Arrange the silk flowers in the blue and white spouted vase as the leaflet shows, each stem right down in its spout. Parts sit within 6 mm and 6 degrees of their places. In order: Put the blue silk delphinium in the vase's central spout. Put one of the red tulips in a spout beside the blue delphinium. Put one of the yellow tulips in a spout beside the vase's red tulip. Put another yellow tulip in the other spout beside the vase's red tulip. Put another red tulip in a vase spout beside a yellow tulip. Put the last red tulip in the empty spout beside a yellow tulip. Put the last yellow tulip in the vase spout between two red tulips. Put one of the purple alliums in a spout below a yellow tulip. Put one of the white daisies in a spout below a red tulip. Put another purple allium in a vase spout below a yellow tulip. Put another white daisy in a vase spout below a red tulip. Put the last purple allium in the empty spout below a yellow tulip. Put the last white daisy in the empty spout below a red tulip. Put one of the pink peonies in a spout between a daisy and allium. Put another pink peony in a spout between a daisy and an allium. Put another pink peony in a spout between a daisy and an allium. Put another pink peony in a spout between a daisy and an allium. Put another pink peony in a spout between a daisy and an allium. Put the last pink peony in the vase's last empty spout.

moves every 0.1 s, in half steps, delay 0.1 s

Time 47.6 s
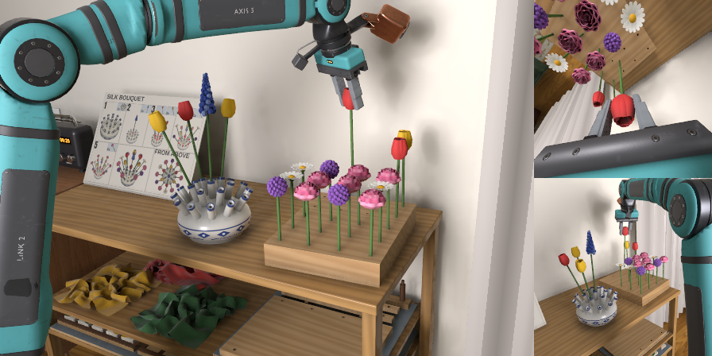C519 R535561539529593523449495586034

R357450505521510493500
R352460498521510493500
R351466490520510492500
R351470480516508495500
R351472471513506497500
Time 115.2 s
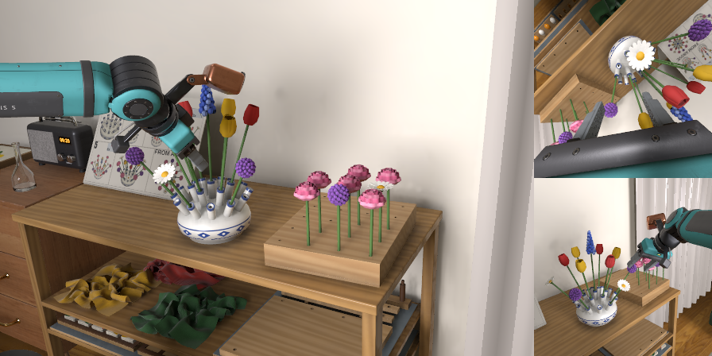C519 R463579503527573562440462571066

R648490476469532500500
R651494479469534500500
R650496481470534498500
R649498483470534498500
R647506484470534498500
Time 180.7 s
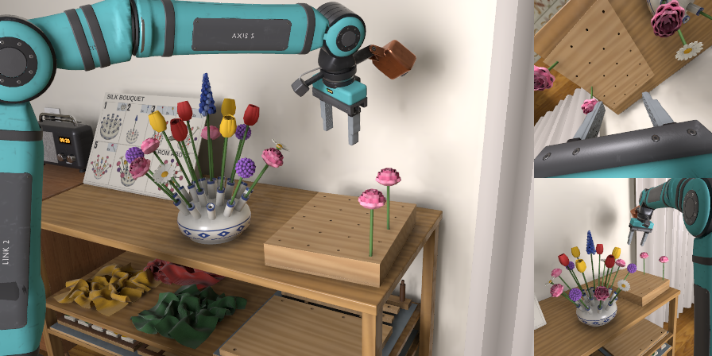C519 R539579521512594531440482578066

R623556468490494462500
R598564473491496469500
R564562483495498478500
R534550490
R513530495499500493500
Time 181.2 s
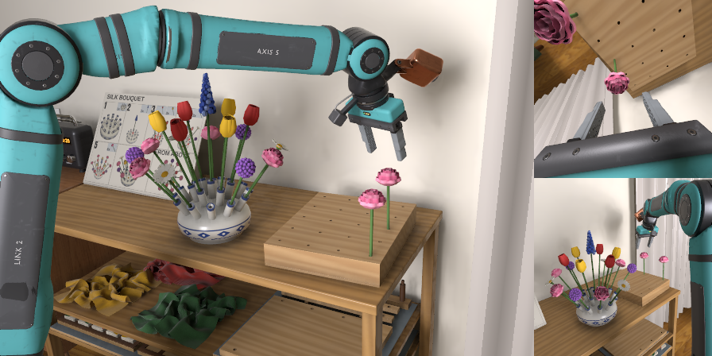C519 R558591516530592527436499577066

hold
hold
hold
hold
R496518498
R496534498
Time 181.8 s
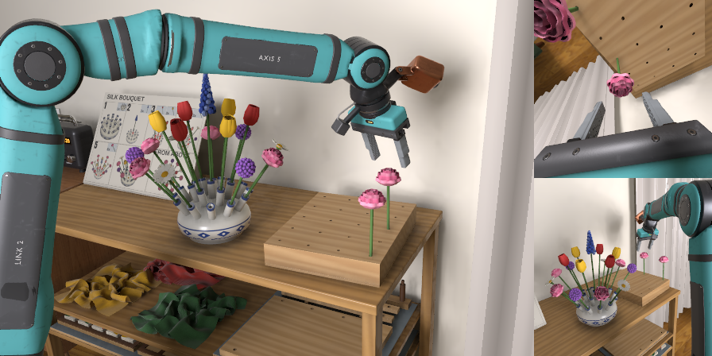C519 R558592516531591526436500577066

R496556498
R498564499
R498558499
R498544499
hold
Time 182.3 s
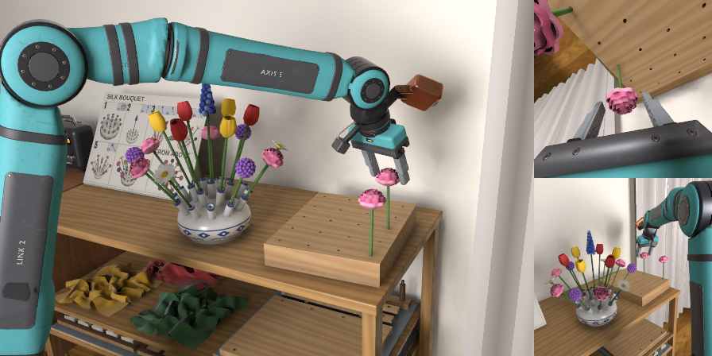C519 R558603516531591526436499577066

hold
hold
hold
R498500499500500500460
R498500499500500500460
R498500499500500500460
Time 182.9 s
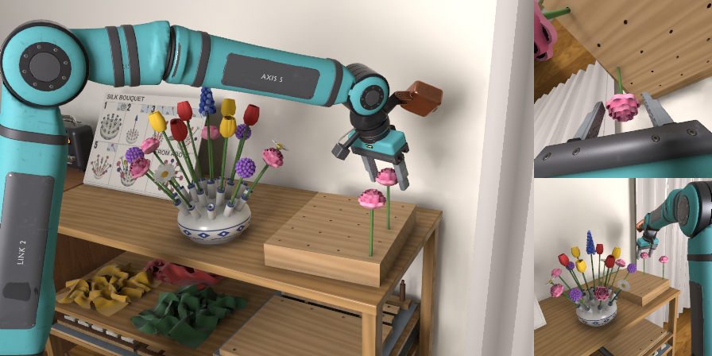C519 R558604516531591526436500577050

R496500498501500498490
R496498498501500498490
R496480498501500498490
R498456499
R498422499
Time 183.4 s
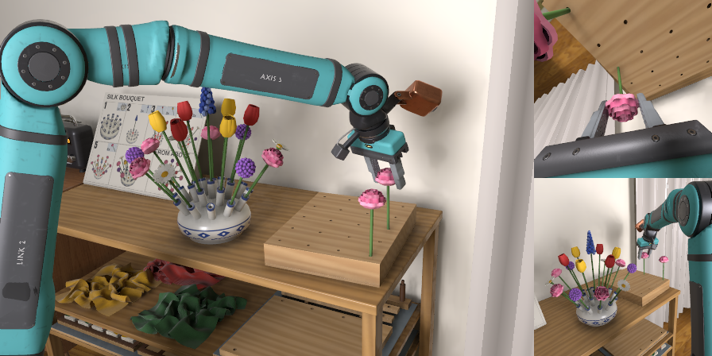C519 R558603516531591527436500577049

R496400503
R485390517497500501500
R471392539496500504500
R454404566493500510500
R439418590491500513500
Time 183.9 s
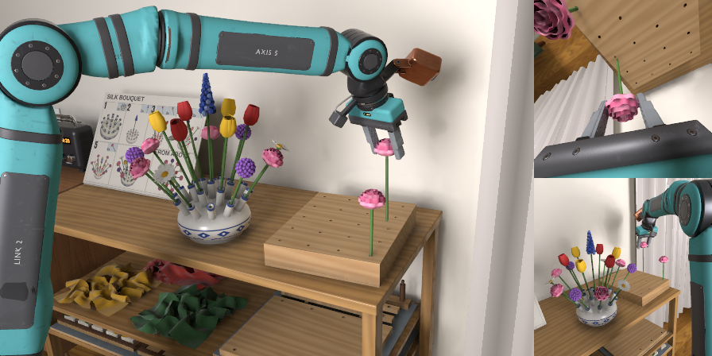C519 R556584519530592525436500577049

R427440607488500519500
R419462618487500522500
R413482622484500528500
R409494625481500529500
R405502623480500530500
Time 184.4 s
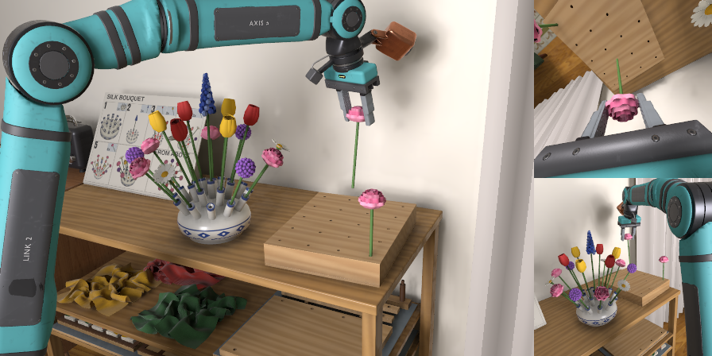C519 R542574541517597517436498577049

R404506622479500532500
R397506616479500532500
R392506614481500533500
R383510605483500530500
R376514592484500528500
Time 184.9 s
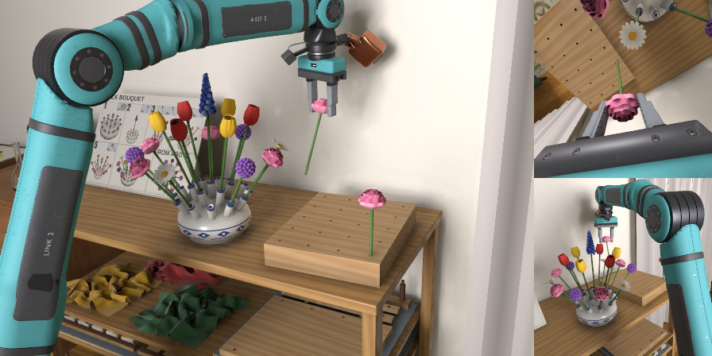C519 R524575565497600504437495577049

R375528572486500524500
R379538549488500519500
R404544526493500514500
R431538508496500509500
R462526499
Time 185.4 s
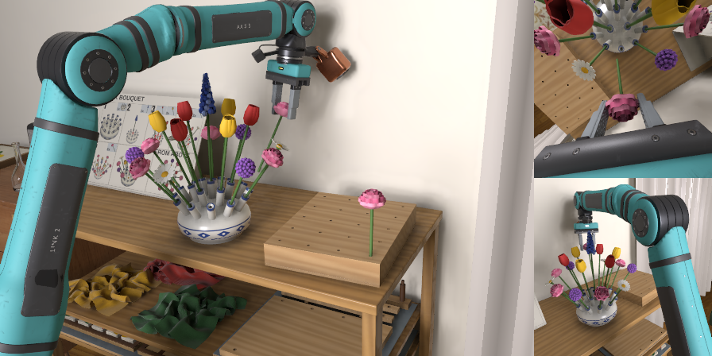C519 R502581577483598495438493578049

hold
hold
hold
hold
hold
hold
